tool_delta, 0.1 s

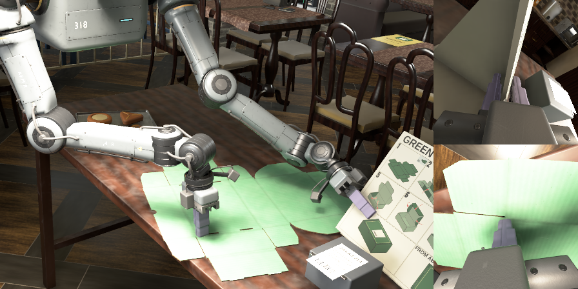R 31 749 1092, 13 99 -6, -53 12 84, 0. L 447 684 1128, 46 29 -84, -69 -48 -54, 19. Base. Camera 1545, 4 43 90, 100 -9 0

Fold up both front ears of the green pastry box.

R516512523497503501500 L504488501511503499482 B500500500
